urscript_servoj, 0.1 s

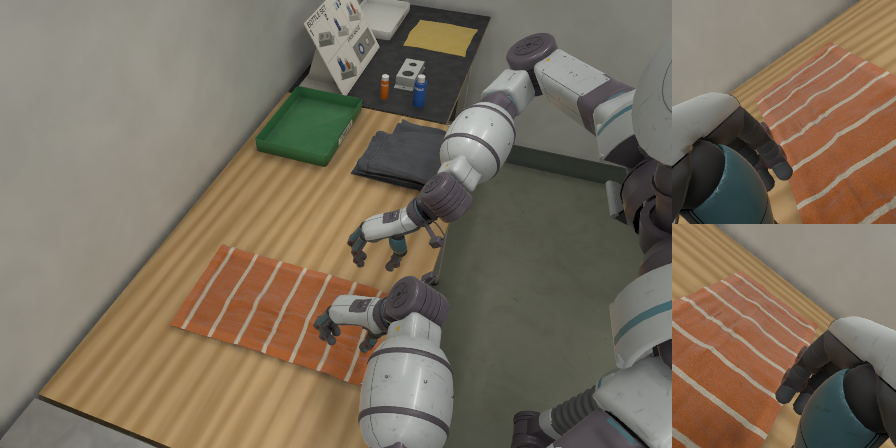R joints 84 69 -96 137 19 -68 85, 524 -223 130, 8 0 -100, 100 2 8, 48, tips 21 24 153, 30 93 155, 6 93 154. L joints 70 39 -80 131 18 -87 76, 536 4 131, 8 -2 -100, -98 17 -8, 47, tips 21 -25 153, 30 -92 154, 6 -92 155. Torso joints 514. Base. Camera 398 674 1136, 17 -69 -70, -97 -24 0
servoj([1.4582, 1.1986, -1.6824, 2.3996, 0.3306, -1.1935, 1.4796]) # right
rq_move(152) # right
set_thumb([0.021, 0.024, 0.153]) # right
set_index([0.030, 0.093, 0.155]) # right
set_middle([0.006, 0.093, 0.154]) # right
servoj([1.2162, 0.6880, -1.3939, 2.2912, 0.3064, -1.5122, 1.3224]) # left
rq_move(155) # left
set_thumb([0.021, -0.025, 0.153]) # left
set_index([0.030, -0.092, 0.154]) # left
set_middle([0.006, -0.092, 0.155]) # left
set_torso([0.514])
set_base([0.000, 0.000, 0.0000])

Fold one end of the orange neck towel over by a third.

servoj([1.4229, 1.1956, -1.6978, 2.4223, 0.2738, -1.2241, 1.5251]) # right
rq_move(160) # right
set_thumb([0.021, 0.026, 0.153]) # right
set_index([0.030, 0.089, 0.155]) # right
set_middle([0.006, 0.091, 0.154]) # right
servoj([1.1935, 0.6974, -1.4207, 2.3148, 0.2647, -1.5217, 1.3489]) # left
rq_move(163) # left
set_thumb([0.021, -0.028, 0.153]) # left
set_index([0.030, -0.090, 0.154]) # left
set_middle([0.006, -0.090, 0.155]) # left
set_base([0.000, 0.000, -0.0001])
